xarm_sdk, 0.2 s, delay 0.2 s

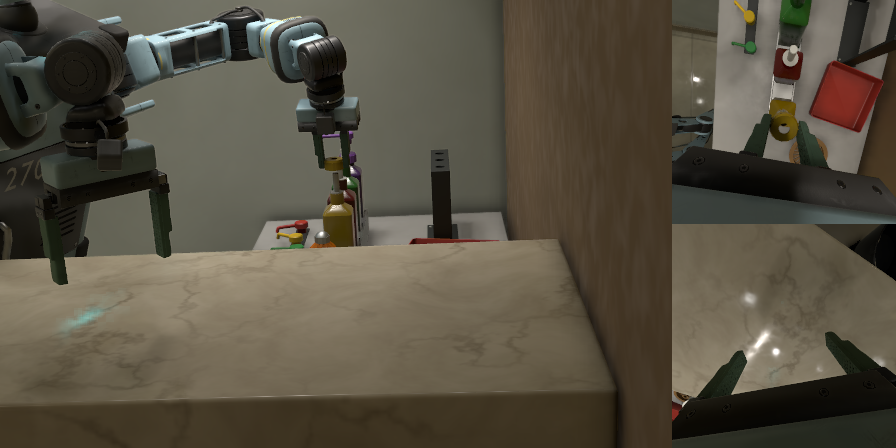R 551 -420 359, 0 1 -100, -50 -86 0, 110. L 407 447 250, -7 24 -97, 97 26 0, 36. Base. Camera 1243 -1279 705, -42 86 -29, 91 42 -7
right.set_servo_cartesian([551.3, -420.2, 358.7, -179.8, 0.3, -30.2])
right.set_gripper_position(850)
left.set_servo_cartesian([406.7, 446.7, 250.0, -179.8, -14.5, 105.1])
left.set_gripper_position(276)
base.move(0.0, 0.0, 0.0)

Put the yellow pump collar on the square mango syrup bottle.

right.set_servo_cartesian([551.5, -420.1, 358.9, -179.8, 0.3, -30.2])
left.set_servo_cartesian([407.2, 446.5, 220.9, -179.9, -14.0, 105.2])
left.set_gripper_position(247)
base.move(0.2, 0.1, 0.0)
